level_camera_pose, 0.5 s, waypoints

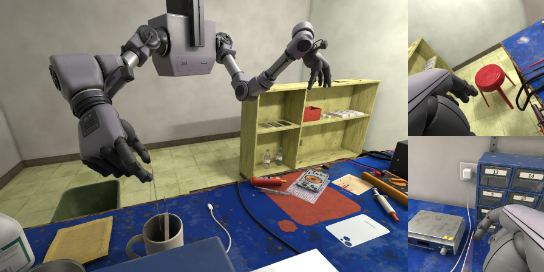R -107 178 315, 50 86 14, 20 4 -98, 37, tips 15 12 113, 24 82 114, 5 44 63, -12 42 56, -28 40 51. L 479 104 864, 4 100 -6, -87 1 -49, 96, tips 15 12 123, 26 -105 124, 5 -106 125, -16 -106 122, -40 -102 103. Base. Camera 406, -1 34 94, 100 3 0
R473545329550586514520504402037t500500500i500500500m500500500r500500500l500500500 L620526466504600494413501451096t500500500i500500500m500500500r500500500l500500500 B500500500

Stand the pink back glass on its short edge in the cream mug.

R474547329550586513520503402021t500507499i499493499r500500501 B500499500
